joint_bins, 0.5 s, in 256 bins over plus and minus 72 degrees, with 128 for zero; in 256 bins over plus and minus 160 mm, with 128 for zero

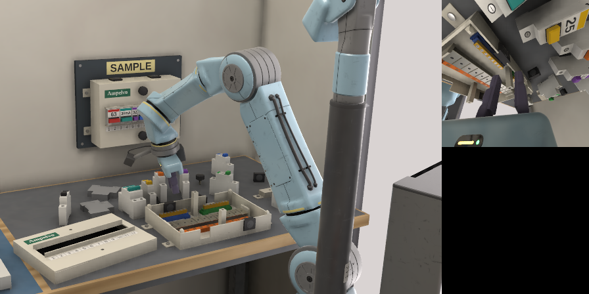R joints -5 25 -9 97 -30 72 103, 548 -58 83, -5 -22 -97, 85 -52 7, 25. Torso joints 392. Base. Camera -511 980 621, 63 -72 -28, -75 -66 4

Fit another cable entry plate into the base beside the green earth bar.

137 128 116 126 148 125 161 88 128 128 128 128
